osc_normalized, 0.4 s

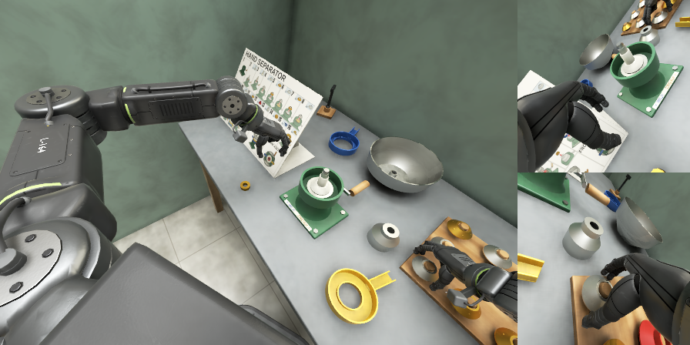R 440 -262 794, 0 0 -100, 93 38 0, 69, tips 12 -2 105, 20 80 105, 5 80 105, -8 34 55, -17 33 50. L 502 197 923, 0 0 -100, -64 77 0, 46, tips 12 -10 105, 20 -68 105, 5 -69 105, -8 -34 55, -18 -33 50. Base. Head 28 50. Camera 121 36 1338, 56 30 -77, 47 -88 0

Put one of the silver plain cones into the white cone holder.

[0.004, -0.005, -0.002, -0.012, -0.005, 0.014, -0.38, 0.000, 0.034, 0.001, 0.000, -0.048, 0.000, 0.000, -0.043, 0.000, 0.000, 0.000, 0.000, 0.000, 0.000, 0.000, 0.000, 0.000, 0.000, 0.000, 0.000, 0.000, -0.15, 0.000, 0.000, 0.000, 0.000, 0.000, 0.000, 0.000, 0.000, 0.000, 0.000, 0.000, 0.000, 0.000, 0.000, 0.000, 0.000, 0.000, 0.000, 0.000, 0.000]
